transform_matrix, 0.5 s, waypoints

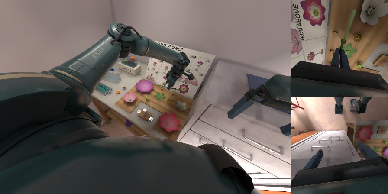R 356 -138 301, 0 0 -100, -20 98 0, 110. L 580 173 85, 8 15 -99, -100 1 -8, 5. Base. Head 34 49. Camera 94 43 534, 55 36 -76, 55 -83 0
right matrix: -0.980 -0.200 0.003 0.356 -0.200 0.980 0.003 -0.138 -0.004 0.002 -1.000 0.301; gripper: 0.110
left matrix: 0.007 -0.997 0.081 0.580 -0.989 0.005 0.146 0.173 -0.146 -0.081 -0.986 0.085; gripper: 0.005
base: 0.000 0.000 0.000
head: 0.587 0.857

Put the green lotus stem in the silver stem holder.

right matrix: -0.980 -0.200 0.004 0.356 -0.200 0.980 0.002 -0.138 -0.005 0.001 -1.000 0.301
left matrix: -0.034 -0.999 0.010 0.490 -0.897 0.026 -0.441 0.192 0.440 -0.024 -0.898 0.149; gripper: 0.000
